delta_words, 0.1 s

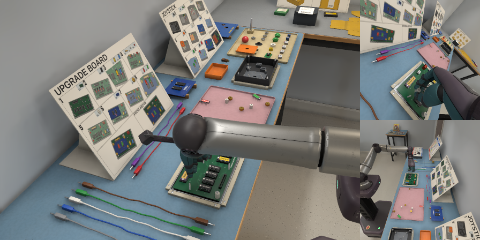R 12 620 659, 0 100 0, 13 0 99, 3, tips 15 37 124, 24 55 126, 7 54 126, -10 43 56, -22 41 51. Base. Camera 693, -2 57 82, 100 3 0

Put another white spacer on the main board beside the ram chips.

R left 3 down 14 near 12 tipaway 0 close 2t501509497i499496499m499496498r500500500l501500501 B500500500
